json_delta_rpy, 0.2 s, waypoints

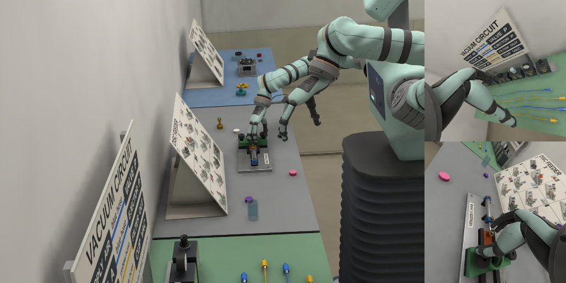R 457 -241 66, -1 0 -100, 61 79 -1, 49, tips 22 4 104, 21 66 105, 5 65 105. L 398 520 442, 0 0 -100, -82 -57 0, 81, tips 13 10 103, 18 -89 104, 3 -90 105. Base. Camera 529 1566 922, 5 -90 -43, -100 -2 -7

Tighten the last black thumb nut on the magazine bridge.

{"right": {"position": {"x": 12.1, "y": -3.7, "z": 0.0}, "rotation": {"roll": -0.1, "pitch": -0.3, "yaw": 0.5}, "grip": 0.44, "thumb": {"thumb_x": -10.0, "thumb_y": 14.0, "thumb_z": -1.0}, "index": {"index_x": 0.0, "index_y": 0.1, "index_z": 0.0}, "middle": {"middle_x": 0.0, "middle_y": 0.7, "middle_z": 0.0}}, "left": {"position": {"x": 4.0, "y": 2.1, "z": -2.0}, "rotation": {"roll": 0.0, "pitch": 0.0, "yaw": -0.2}, "thumb": {"thumb_x": -0.1, "thumb_y": 0.0, "thumb_z": 0.0}}, "base": {"forward": 0.3, "left": 0.0, "turn_left": 0.0}}
